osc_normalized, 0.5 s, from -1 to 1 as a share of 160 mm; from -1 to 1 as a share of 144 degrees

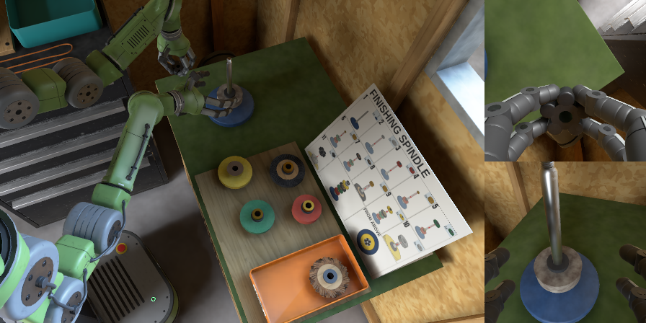R 648 94 145, 87 6 -50, 7 -100 1, 106, tips 18 -61 147, 18 60 146, -18 61 146, -18 -61 147. L 631 288 75, 0 0 -100, -57 82 0, 10, tips 18 13 146, 18 -13 146, -18 -22 147, -18 23 146. Base. Camera 283 -482 1073, 28 34 -90, 80 -60 2

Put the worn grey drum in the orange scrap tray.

[0.001, 0.046, 0.004, 0.001, 0.000, 0.009, -0.67, 0.000, 0.000, 0.000, 0.000, 0.000, 0.000, 0.000, 0.000, 0.000, 0.000, 0.000, 0.000, 0.000, 0.002, -0.001, 0.000, 0.000, 0.000, 1.00, 0.000, 0.000, 0.000, 0.000, 0.000, 0.000, 0.000, 0.000, 0.000, 0.000, 0.000, 0.000, 0.000, 0.000, 0.000]
